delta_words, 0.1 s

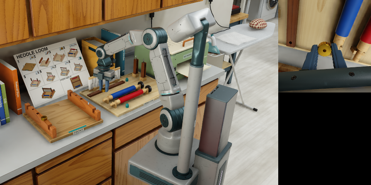R -154 935 1768, 0 100 1, 91 0 -42, 26. Base. Camera 1017, 2 47 88, 100 -5 0

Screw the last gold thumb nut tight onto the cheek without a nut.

R left 16 up 12 near 43 ccw 25 close 10
